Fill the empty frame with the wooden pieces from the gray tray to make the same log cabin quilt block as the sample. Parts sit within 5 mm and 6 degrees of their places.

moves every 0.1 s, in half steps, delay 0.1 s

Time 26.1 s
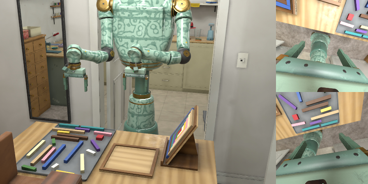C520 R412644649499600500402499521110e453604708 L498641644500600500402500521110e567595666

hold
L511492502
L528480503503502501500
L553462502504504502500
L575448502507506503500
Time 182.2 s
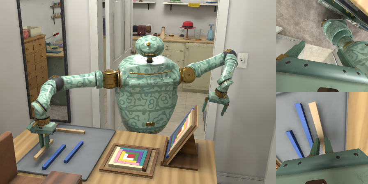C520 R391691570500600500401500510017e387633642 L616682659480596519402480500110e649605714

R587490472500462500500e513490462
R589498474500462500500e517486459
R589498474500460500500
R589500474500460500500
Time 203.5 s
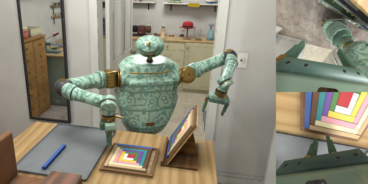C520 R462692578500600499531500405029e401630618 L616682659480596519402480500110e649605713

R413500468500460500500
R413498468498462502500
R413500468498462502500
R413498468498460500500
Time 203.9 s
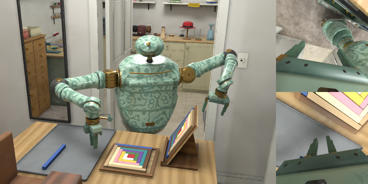C520 R443692571500600500556500417029e395632626 L616682659480596519402480500110e649605713

R413500468500460500500
R411500468500460502500
R411500468498462502500
R413498468498462500500
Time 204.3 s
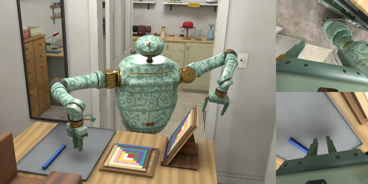C520 R425692564499600500578501437029e393633629 L616682659480596519402480500110e649605713

R413498468498460500500
R415502467500460502500
R415506467498462502500e506498487
R427518472498464502500
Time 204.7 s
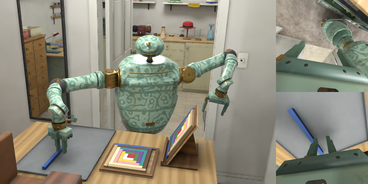C520 R406692558500600500592500461029e394633628 L616682659480596519402480500110e649605714

R451532480498470502500
R475540491500480502500
R492536497
R500522498498498500500
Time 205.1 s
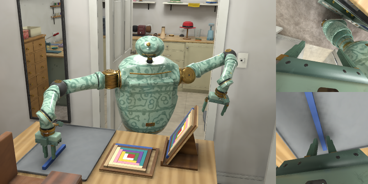C520 R397699554499600501598501478029e395635626 L616682659481596519402480500110e649605714

hold
hold
hold
hold
R500500500500500500481
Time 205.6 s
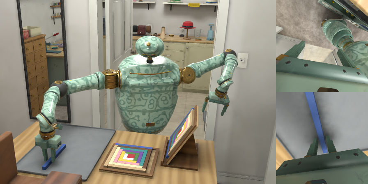C520 R397701554499600500598501478029e395635626 L616682659480596519402480500110e649605714

hold
hold
hold
R500496502
R500476502500500500493
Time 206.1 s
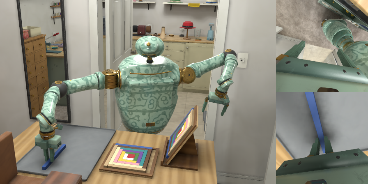C520 R397701554499600500598501478017e395635625 L616682659480596519402480500110e649605714

R506456501
R536446499
R570450496
R598466495
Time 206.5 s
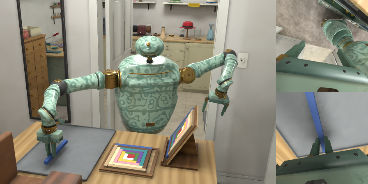C520 R404692554499600499598501478017e395633626 L616682659481596519402480500110e649605714

R610484493
R616496494
R616498494e531490461
R614498494500498498500
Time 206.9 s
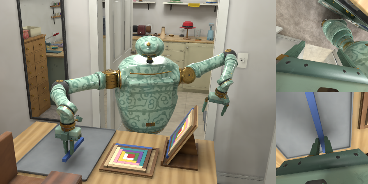C520 R427690552498600500598501478017e400632619 L616682659480596519402480500110e649605713

R614498494
R614500494
R614500494
R616498494
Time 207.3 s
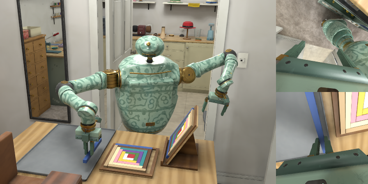C520 R451690551499600499598501479017e409631609 L616682659480596519402480500110e649605713

R614498494e562492453
R612498495e568488454
R612498495
R614498494500498500500
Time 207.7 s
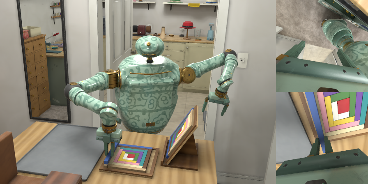C520 R475689549499600500598501479017e424629599 L616682659481596519402480500110e649605713

R612500495
R612500493
R612498493
R610502495
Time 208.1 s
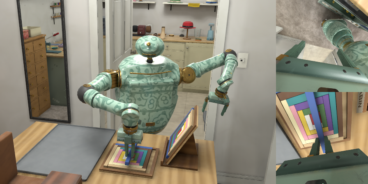C520 R499690548499600500598501480017e443630592 L616682659481596519402480500110e649605713

R604508496
R578520495
R550526497e548512497
R520518499
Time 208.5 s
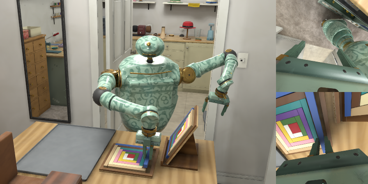C520 R515693547499600500598501480017e457631591 L616682659480596519402480500110e649605713

R504504499
hold
hold
R500506500500498498500
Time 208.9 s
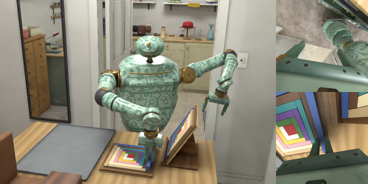C520 R517694547499600500598501480017e460632590 L616682659480596519402480500110e649605714

R500514500
R498518500
R498514500
R498510500
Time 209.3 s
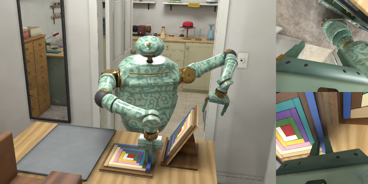C520 R517697546500600500598500481017e460634590 L616682659480596519402480500110e649605714

hold
R498502502
R498502502502500500500
R498506500
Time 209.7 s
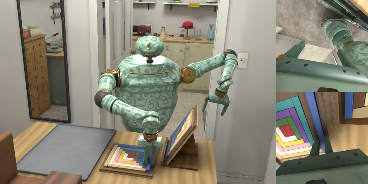C520 R516698547500600500598500481017e460635590 L616682659480596519402480500110e649605714

R500506500
hold
hold
hold
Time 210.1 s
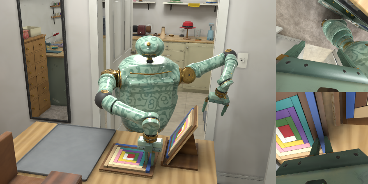C520 R516699546500600500598500481017e460635590 L616682659480596519402480500110e649605714

R500500502500500500513
hold
hold
hold
R498494500
